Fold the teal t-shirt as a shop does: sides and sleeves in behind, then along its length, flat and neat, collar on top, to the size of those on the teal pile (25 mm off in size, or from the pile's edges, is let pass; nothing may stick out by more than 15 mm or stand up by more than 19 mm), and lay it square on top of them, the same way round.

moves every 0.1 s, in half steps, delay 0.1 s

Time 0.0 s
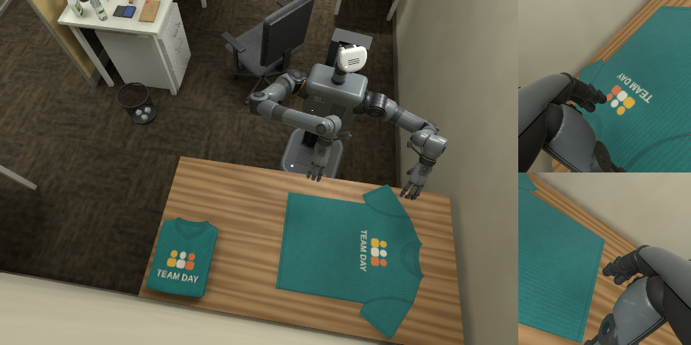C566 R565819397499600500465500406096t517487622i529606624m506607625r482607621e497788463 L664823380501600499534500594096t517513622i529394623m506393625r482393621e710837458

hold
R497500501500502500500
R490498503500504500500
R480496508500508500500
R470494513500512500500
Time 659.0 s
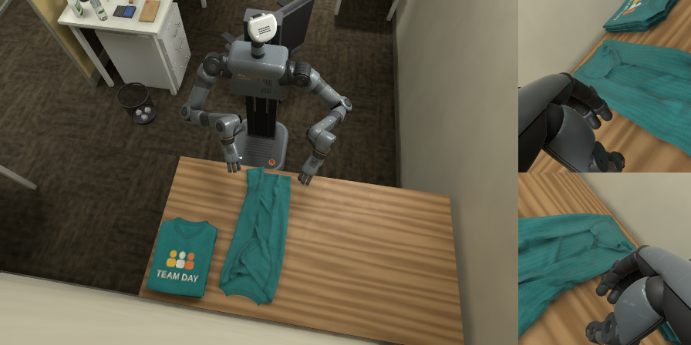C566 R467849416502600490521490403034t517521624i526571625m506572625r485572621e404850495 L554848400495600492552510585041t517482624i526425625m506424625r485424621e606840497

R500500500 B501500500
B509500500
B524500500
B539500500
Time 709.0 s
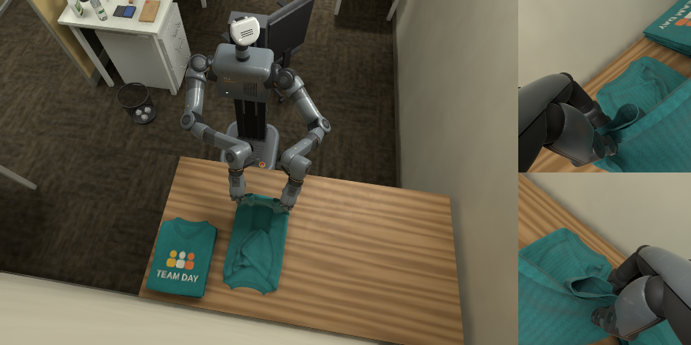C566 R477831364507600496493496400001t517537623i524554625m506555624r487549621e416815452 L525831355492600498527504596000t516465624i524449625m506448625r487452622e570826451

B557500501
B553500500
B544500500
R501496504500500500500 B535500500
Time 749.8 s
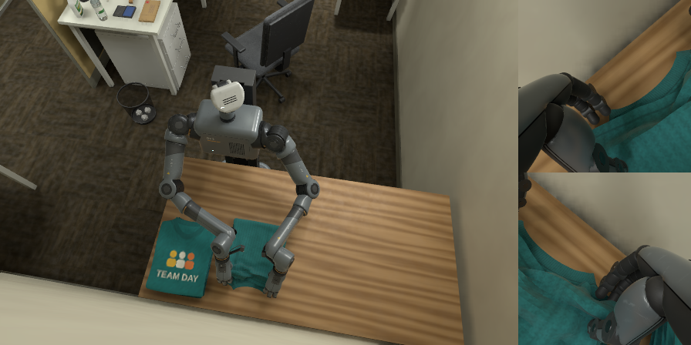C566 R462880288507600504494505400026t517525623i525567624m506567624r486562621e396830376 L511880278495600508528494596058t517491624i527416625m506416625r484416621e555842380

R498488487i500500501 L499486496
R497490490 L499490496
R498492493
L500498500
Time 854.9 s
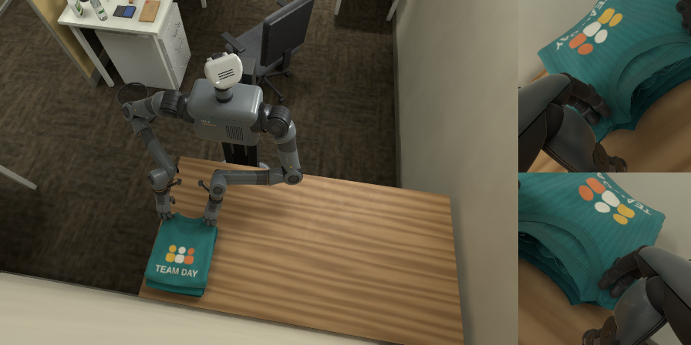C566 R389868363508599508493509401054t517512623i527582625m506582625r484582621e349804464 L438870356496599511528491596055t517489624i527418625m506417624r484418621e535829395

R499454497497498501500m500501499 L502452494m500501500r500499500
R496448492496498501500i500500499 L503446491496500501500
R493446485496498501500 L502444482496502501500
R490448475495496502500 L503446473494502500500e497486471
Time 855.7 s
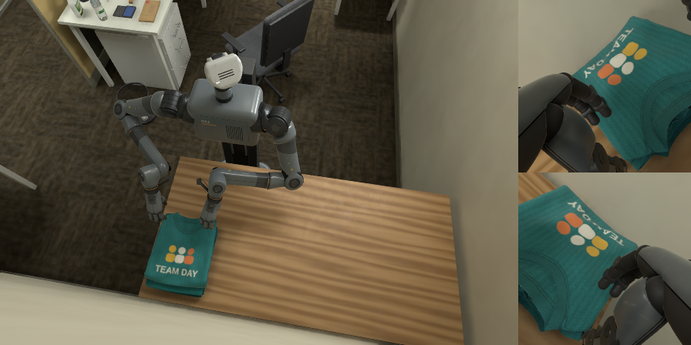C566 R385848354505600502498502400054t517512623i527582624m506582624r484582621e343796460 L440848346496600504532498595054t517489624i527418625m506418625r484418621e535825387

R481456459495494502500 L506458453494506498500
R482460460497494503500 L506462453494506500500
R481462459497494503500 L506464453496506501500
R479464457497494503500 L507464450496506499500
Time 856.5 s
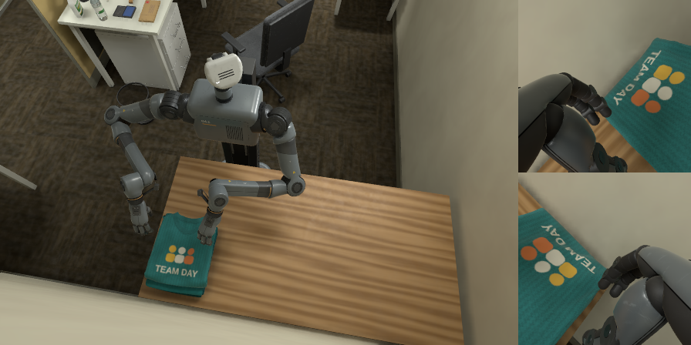C566 R376832336501600497508497400054t517512623i527582624m506582624r484582621e339790445 L443832324498600498541503591054t517489624i527418625m506418625r484418621e534817376

R491488482 L503488480e503486486
R495492490 L502494488
R498496495
hold
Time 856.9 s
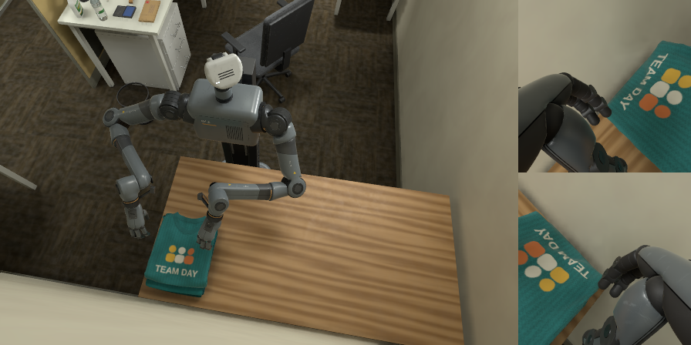C566 R375829332501600497509497400054t517512623i527582624m506582624r484582621e338790442 L443830320498600497542503591054t517489624i527418625m506418625r484418621e534814373

hold
hold
R500504500 L500504500
R500516500e498510499 L500516500e500516500
R500532500e498526499 L500534500e500532500
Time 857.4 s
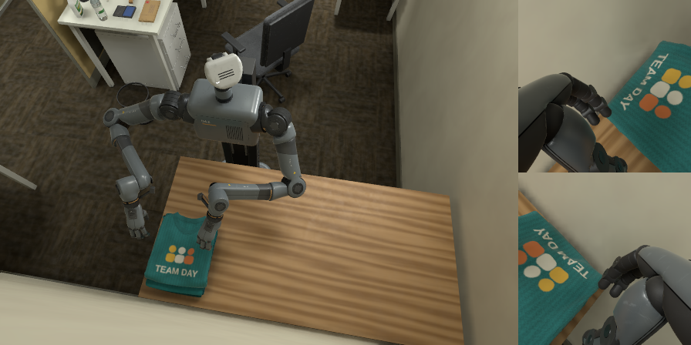C566 R374830332501600497509496400054t517512623i527582624m506582624r484582621e338790442 L443830320498600497542504591054t517489624i527418625m506418625r484418621e534814373

R500546500e500540500 L500546500e502542501
R500552500e502544501 L500550500e501544503
R501548503e500544500 L502546501e499544502
R502542501e500542500 L502542501e500542500
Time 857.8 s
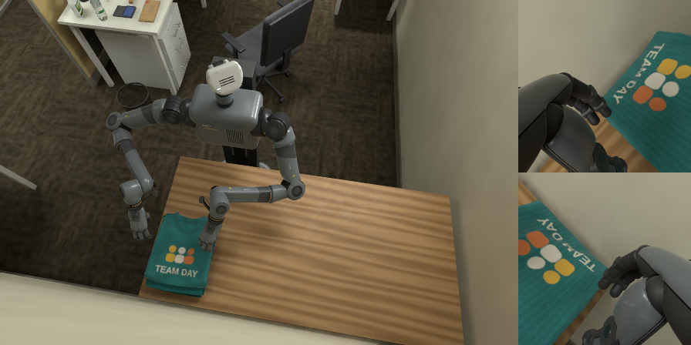C566 R374841332501600497509497400054t517512623i527582624m506582624r484582621e338797442 L443841320498600497542503591054t517489624i527418625m506418625r484418621e534823374

R500538500e501542498 L500540500e498540499
R500540500e500542500 L500542500e498540499
R500540500e500540500 L500540500e498540499
R500538500e500538500 L500536500e499540497
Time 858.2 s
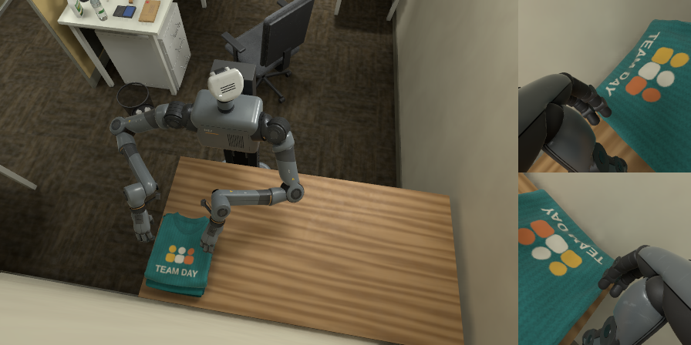C566 R375850332501600497509497400054t517512623i527582624m506582624r484582621e338807442 L443850320498600497542503591054t517489624i527418625m506418625r484418621e534832374

R500538500e500540500 L500536500e499540497
R500532500e498538499 L500534500e499538497
R500522500e498528499 L500522500e498530495
Le499514497
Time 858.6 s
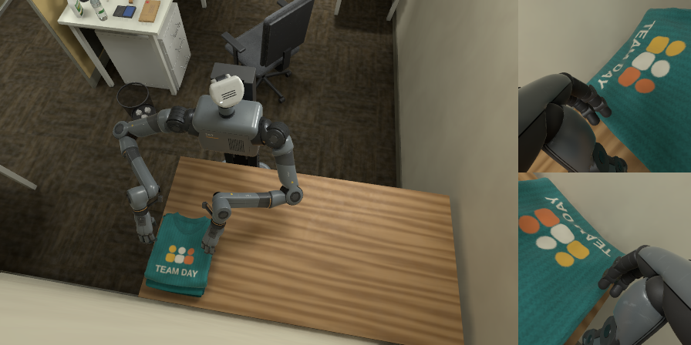C566 R374857332501600497509497400054t517512623i527582624m506582624r484582621e338815442 L443857320498600497542503591054t517489624i527418625m506418625r484418621e534840373

hold
hold
hold
hold
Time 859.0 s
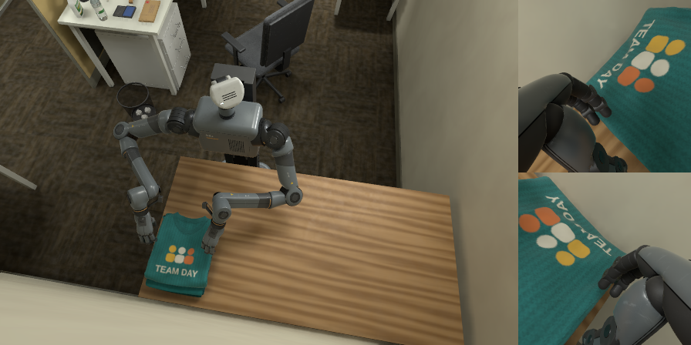C566 R374857332501600497509497400054t517512623i527582624m506582624r484582621e338817442 L443857320498600497542503591054t517489624i527418625m506418625r484418621e534842373

L500502500 B502500500
B510500500
B517500500
B517500500
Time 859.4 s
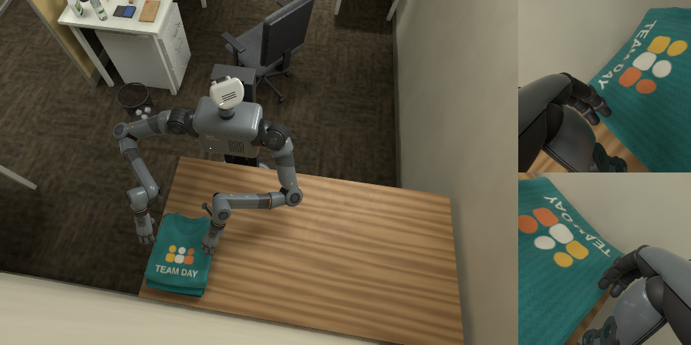C566 R374857330501600496509496400054t517512623i527582624m506582624r484582621e338817440 L443857318498600497542504591054t517489624i527418625m506418625r484418621e534842371

hold
hold
hold
hold
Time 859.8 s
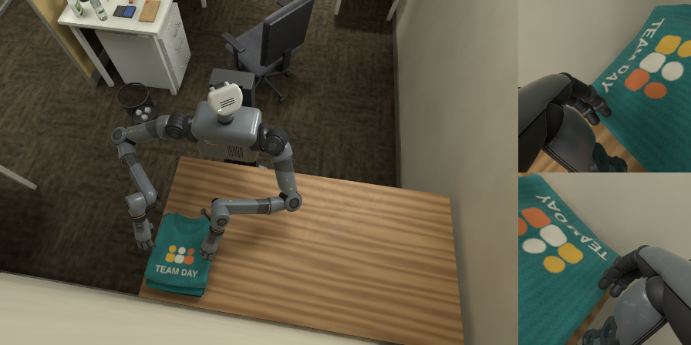C566 R373858326501600497509497400054t517512623i527582624m506582624r484582621e337817435 L442858314498600497542503591054t517489624i527418625m506418625r484418621e533842367

hold
R499504496
hold
hold
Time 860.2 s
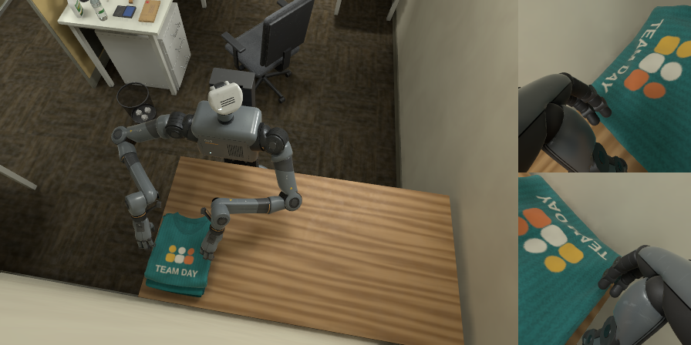C566 R373858326501600497509497400054t517512623i527582624m506582624r484582621e337817436 L442858314498600497542503591054t517489624i527418625m506418625r484418621e533842367

hold
hold
R501500492t500505500i500495500m500496500r500496500 L498500493t500496500i500504500m500504500r500504500
R503498486501502498500i499490500m500490500r500495500 L494498487502498501500t500490500i499510500m500510500r501510500
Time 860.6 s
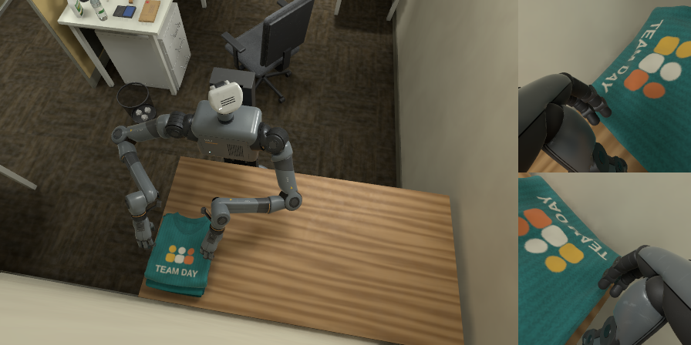C566 R374858326501600497509497400054t517512623i527582624m506582624r484582621e337817436 L442858314498600497542503591054t517489624i527419625m506418625r484418621e533842367

R505494474503504499500t500505500i500495500m500490500r500495500 L486496478504496501500t500496500i500502500m500501500r501506500
R505494462503506497500t500504500i500495500m500496500r500495500 L482494468504496501500t501485497i499508498m500504499r501506500
R506494447505506498500t500503500i500497500m500498500r500495500 L477494456504494501500t500498499i500503499m500504500
R507494439506506496500t500503500 L474496446506494502500t500495499i500506499m500503500
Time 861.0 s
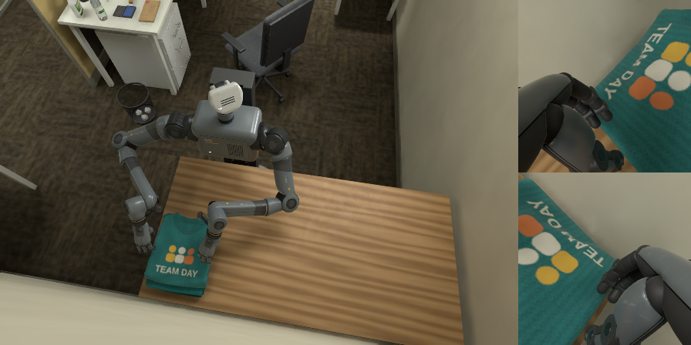C566 R374857320503600499505499400039t517518623i526574625m506573624r485575621e338819430 L439857309498600500539501592034t517477623i526427624m506424624r485427621e529841365

R506496436506506496500t499500500i500501500m500501500r500498500 L473496444506494502500t501486497i499510498m500505499
R506498436505506498500t500506500i500497500m500499500 L475496445506494502500t500500501i500500501m500501500
R504498436505506498500t500501500i500499500 L477498445506496500500t500493499i500504500m500504500
R503500437505504498500t500504500i500497500 L478500443506496500500t499509502i500494501m500499501
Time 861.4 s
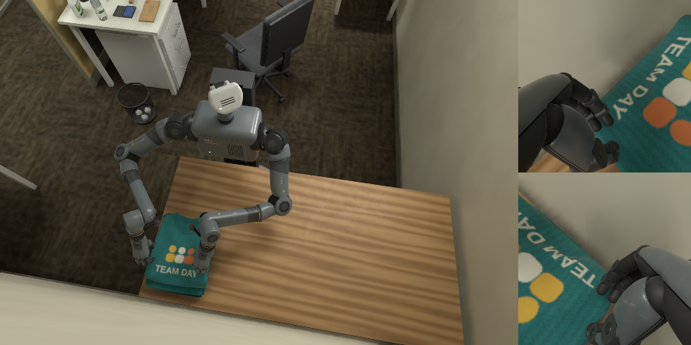C566 R376856306505600503501503400034t517522623i526571625m506572624r485572621e342822414 L434856296496600505535497594024t517471622i525432624m506429624r485428621e521837359

R503502437505504498500t500500501i500501500 L478502443506496500500
R501506437506504500500t500500501 L478504443506496500500
R501508437506502500500t500499500 L480508444507498498500
R500510439507502498500 L481510445507498498500
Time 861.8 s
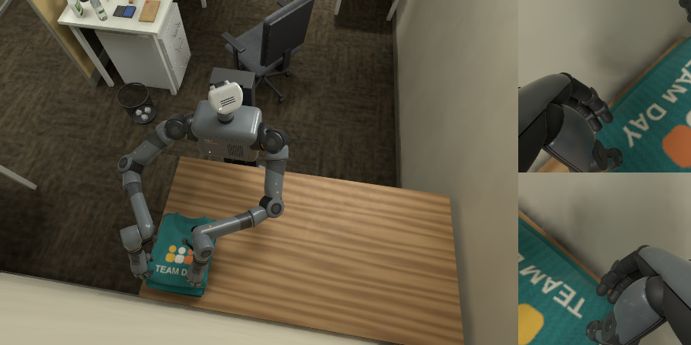C566 R376857292506599509498509400033t517522624i526571625m506572624r485572621e349822400 L429857284497599511533491594033t517478624i526428624m506428625r485428621e511830355

R500510447505502498500 L484510450504498499500
R501508456504500499500 L487508459503498499500
R500506470 L490506473503500499500
R500504483 L495504485
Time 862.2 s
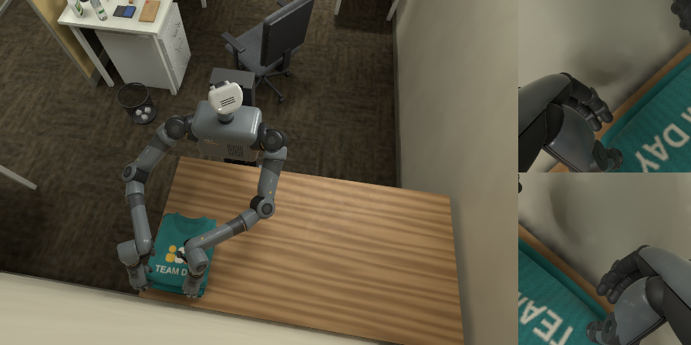C566 R376859281508599514498514401034t517522624i526572625m506572624r485572621e357820388 L425859274498599515531486594033t517478624i526428624m506428625r485428621e501822352

R500502494500500500500 L498502493
R499500497
hold
hold
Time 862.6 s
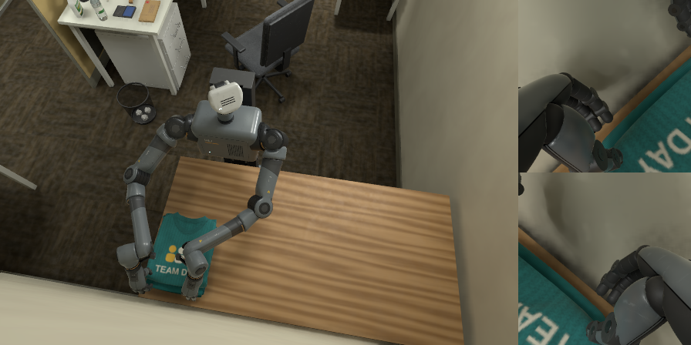C566 R376860279508599514498514401034t517522624i526572625m506572624r485572621e359819385 L425859273498599515532486594033t517478624i526428624m506428625r485428621e498820351

hold
R499502502 L500502500
R500506500 L500506500
R500510500 L502510501
R500510500 L502512501
R500510500 L502512501
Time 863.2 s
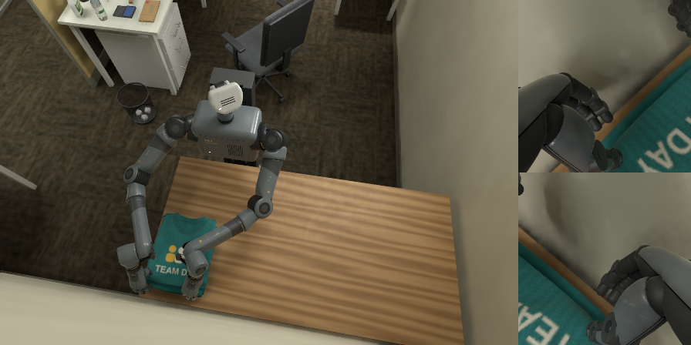C566 R376861279508599514498514401034t517522624i526572625m506572624r485572621e360819385 L425860273498599515532486594033t517478624i526428624m506428625r485428621e498821352

R502510501 L500510500
R502510501 L500510500
R500510500 L502510501
R500512500 L502510501
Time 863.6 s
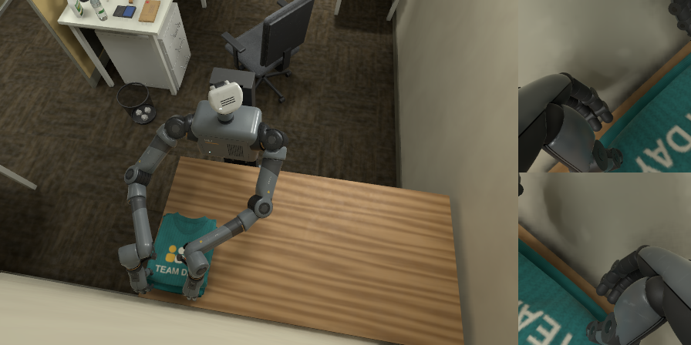C566 R376863279508599514498514401034t517522624i526572625m506572624r485572621e360820385 L425863273498599515532486594033t517478624i526428624m506428625r485428621e498822352

R500510500 L502510501
R500510500 L500512500
R500510500 L500512500
R500510500 L500510500
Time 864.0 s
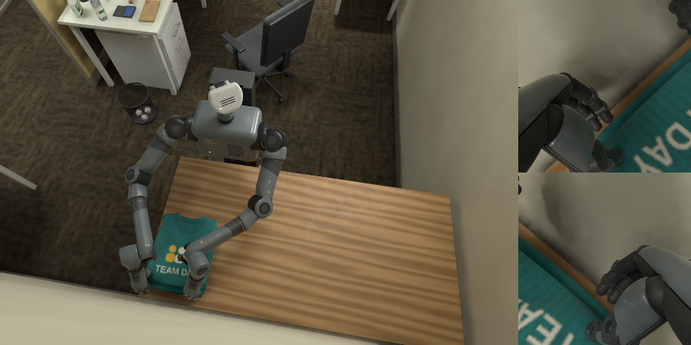C566 R376865279508599514498514401034t517522624i526572625m506572624r485572621e360821386 L426865273498599515532486594033t517478624i526428624m506428625r485428621e498823352

R500510500 L502510501
R502510501 L502510501
R502510501 L502512501
R500510500 L500512500
